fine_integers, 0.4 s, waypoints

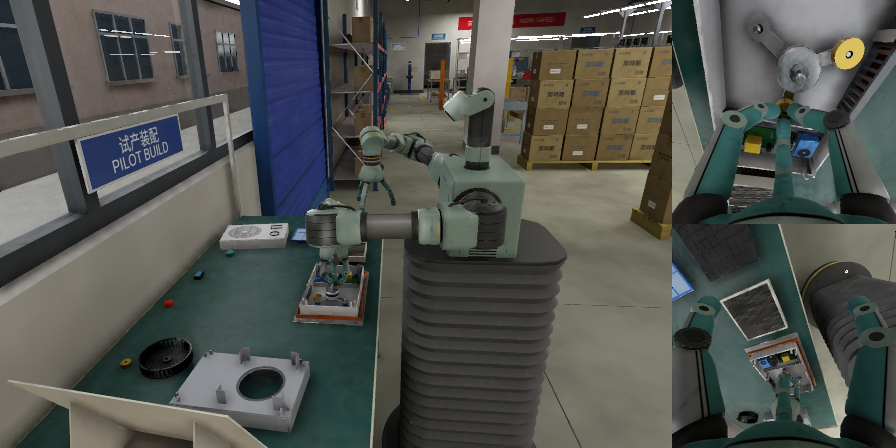R 324 -344 1044, 1 1 -100, -63 78 0, 142, tips 0 -82 147, 71 41 146, -71 41 146. L 432 -55 872, 0 0 -100, 74 67 0, 11, tips 0 13 146, 12 -7 146, -11 -7 147. Base. Camera 257 1143 1545, 13 -92 -36, -99 -12 -3
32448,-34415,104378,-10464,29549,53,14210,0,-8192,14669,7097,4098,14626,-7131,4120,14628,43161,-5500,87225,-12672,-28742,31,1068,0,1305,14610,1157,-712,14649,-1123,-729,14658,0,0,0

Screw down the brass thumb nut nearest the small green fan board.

32445,-34313,104413,-10466,29549,45,14210,0,-8201,14630,7114,4116,14621,-7117,4125,14636,43166,-5388,86116,-4829,-30989,-72,0,0,943,14403,504,-327,14254,-526,-241,14260,3,-22,-3
